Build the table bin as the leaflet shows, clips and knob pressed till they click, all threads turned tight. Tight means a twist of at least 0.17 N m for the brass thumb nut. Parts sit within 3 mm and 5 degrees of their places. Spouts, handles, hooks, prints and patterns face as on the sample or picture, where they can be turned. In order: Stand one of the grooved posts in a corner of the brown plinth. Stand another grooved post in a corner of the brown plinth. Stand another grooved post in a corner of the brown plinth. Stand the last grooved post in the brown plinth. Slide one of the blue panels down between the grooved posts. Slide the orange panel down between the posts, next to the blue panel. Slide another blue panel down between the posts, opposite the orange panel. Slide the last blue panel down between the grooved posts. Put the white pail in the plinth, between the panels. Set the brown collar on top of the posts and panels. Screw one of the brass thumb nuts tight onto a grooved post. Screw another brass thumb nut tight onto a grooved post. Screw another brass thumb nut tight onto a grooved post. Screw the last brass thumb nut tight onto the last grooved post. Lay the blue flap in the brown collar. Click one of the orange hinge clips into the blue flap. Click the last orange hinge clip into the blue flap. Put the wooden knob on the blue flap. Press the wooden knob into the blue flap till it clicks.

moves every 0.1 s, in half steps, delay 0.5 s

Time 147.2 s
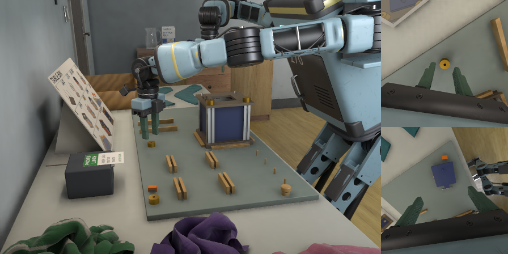C519 R519565617499600500599501490098e554504686 L469602522501600500556500583038e537528491

L500500500500500500477
hold
hold
hold
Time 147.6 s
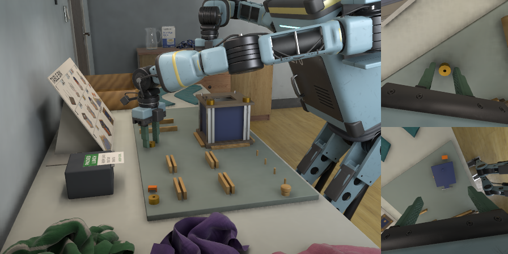C519 R519565617499600500599501490098e554504686 L469608522501600499556500583038e538532494

hold
L500500500500500500491
hold
hold
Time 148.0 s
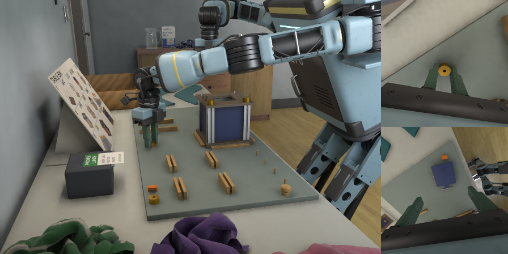C519 R519565617499600500599501490098e554504686 L469608522501600499556500583024e538532494

L498486500
L500470500500498500500
L508444505500486500500e495452467
L519424512500472500500
L535424519500450500500
L546438526500432500500
L552444530500422498500e505446468
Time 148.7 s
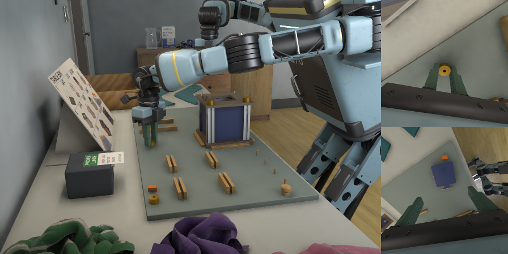C519 R519565617499600500599501490098e554504686 L469606522501600499556500583023e538532494

L554444530500418498500e506444476
L556442533500416500500e508444481
L558442533502414500500e507446485
L559442535502412500500e511444489
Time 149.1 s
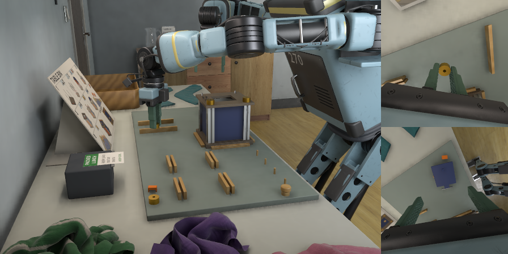C519 R519565617499600500599501490098e554504686 L475591526500600499530501595023e537520485

L559442535500410498500e512444497
L563448539500408498500e512446505
L569462542500408500500e515446507
L567474540502416500500e513452511
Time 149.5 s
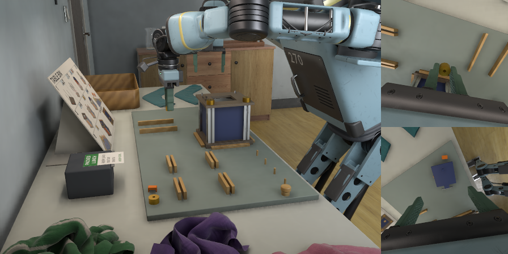C519 R519565617499600500599501490098e554504686 L486579533500600499470501595023e538508479

L562494533500430498500
L542500526500448500500
L523516514500472500500
L508516505502488500500
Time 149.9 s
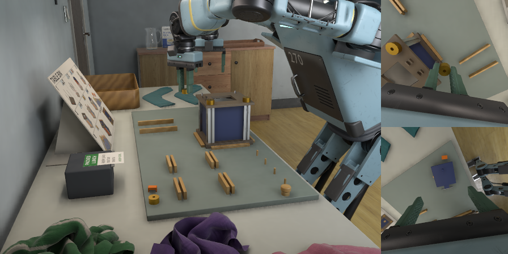C519 R519565617499600500599501490098e554504686 L500567541500600499417501555023e540496478

L502510500
L500502500500500500500
hold
hold
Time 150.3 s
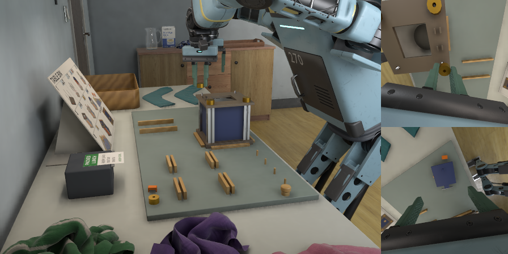C519 R519565617499600500599501490098e554504686 L511566547500600499401500512023e542488481

L498502500500494500500
L498504500500488500500
L500506500500486500500
L502508500500484500500
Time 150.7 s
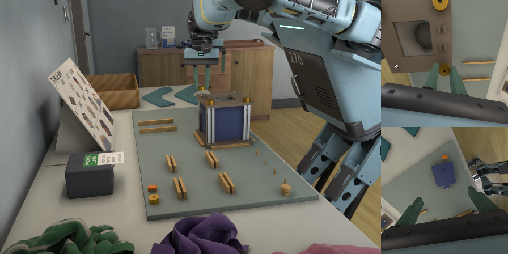C519 R519565616499600500599501490098e554504686 L512568548500600499400500510023e542489481

L502510500500486500500
L500512500500490500500
L500514500
L500512500
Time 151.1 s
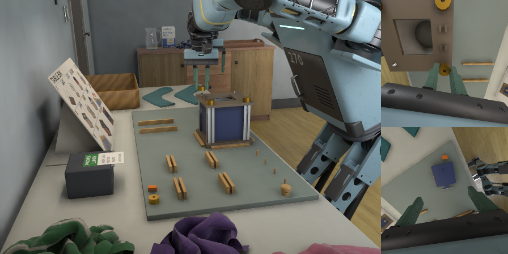C519 R519565616499600500599501490098e554504686 L511568548500600499400500504023e542489482

L500508500
hold
hold
L500502500500550500500e498506498
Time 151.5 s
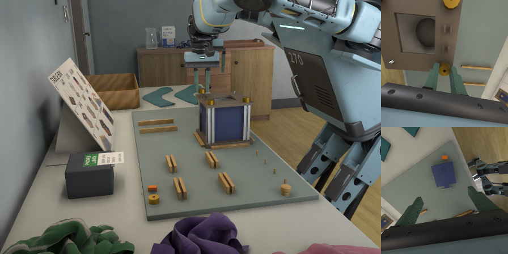C519 R519565617499600500599501490098e554504686 L512571548500600499400500495023e542490482

L500500500500598500500
L500500500500618498500
L500500500500620498500e495522490
L498500500500618500500
L498502500500618500500e495518494
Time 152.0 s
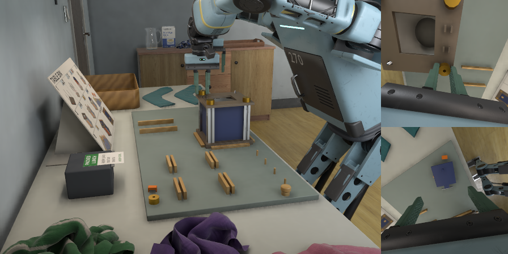C519 R520565617499600500599501490098e554504686 L512572548500600499400500495023e542491482

L498502500500618500500
L498502500500618500500
L498502500498618500500e496520496
L498502500500620500500e498512496
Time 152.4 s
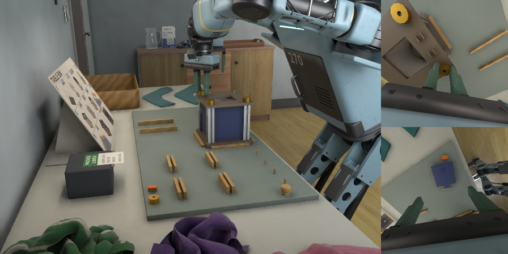C519 R519565616499600500599501490098e554504686 L512572548500600500427500569023e540495480

L498502500500620500500
L500502500498618500500
L500502500500618500500e498512498
L500502500500618500500
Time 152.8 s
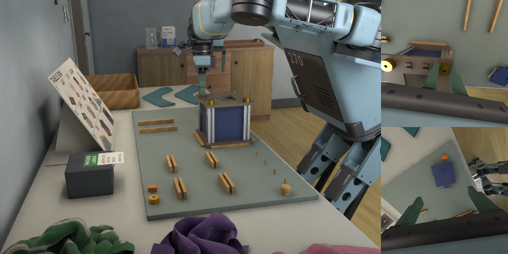C519 R520565617499600500599501490098e554504686 L512572548500600500507500600023e539500478

L500502500500618500500e498510500
L500502500500618500500
L500502500500620500500
L500502500500620500500e498512500
